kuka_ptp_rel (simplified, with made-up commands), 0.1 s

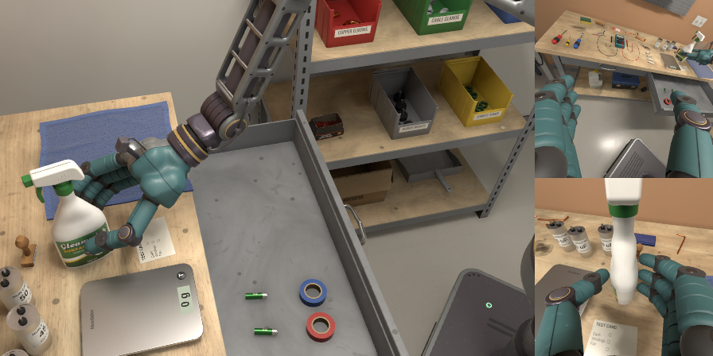R joints 76 46 10 94 130 38 -83, 550 -955 240, 77 -44 -47, -50 -87 0, 62, tips 0 -47 232, 37 44 235, 0 44 235, -37 44 235. L joints 28 25 14 139 -80 -34 114, 592 42 434, 48 -73 -49, -72 -65 26, 202, tips 0 120 232, 37 -117 234, 0 -117 234, -37 -117 234. Torso joints 241. Camera 951 -323 1142, -58 -33 -75, -51 86 2

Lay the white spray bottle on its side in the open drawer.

R: GRIP(53.4)
R: SET_thumb({thumb_x 0.0, thumb_y 1.4, thumb_z 0.0})
R: SET_index({index_x 0.0, index_y -1.6, index_z 0.0})
R: SET_middle({middle_x 0.0, middle_y -1.6, middle_z 0.0})
R: SET_ring({ring_x 0.0, ring_y -1.6, ring_z 0.0})
